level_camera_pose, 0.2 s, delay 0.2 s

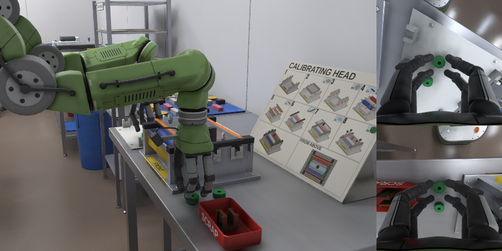R 9 358 767, 0 100 0, -37 0 93, 21, tips 19 -18 146, 18 19 146, -18 18 146, -18 -19 146. L -142 352 1227, -1 100 0, -73 -1 68, 21, tips 18 19 146, 18 -18 146, -18 -19 147, -18 19 146. Base. Camera 381, 0 27 96, 100 0 0
R502589442500600500463500593021t500500500i500500500m500500500r500500500 L465588557499600500427499568021t500500500i500500500m500500500r500500500 B500500500

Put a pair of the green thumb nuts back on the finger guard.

R502594442500600500463500593016t500504500i500495500m500496500r500504500 L464592557499600500427500568016t500495500i500504500m500505500r500496500
